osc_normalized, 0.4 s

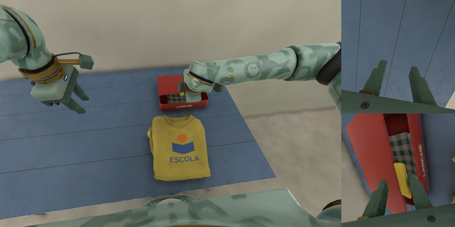R 536 -120 130, 57 1 -82, -82 -1 -57, 36. L 442 235 212, 11 0 -99, -99 0 -11, 40. Base. Head -7 54. Camera 161 -9 509, 58 -7 -81, -12 -99 0

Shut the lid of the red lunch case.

[-0.008, 0.002, -0.062, 0.001, 0.035, -0.001, 0.24, 0.000, 0.000, 0.000, 0.000, 0.000, 0.000, 0.28, 0.000, 0.000, 0.000, 0.000, 0.000]
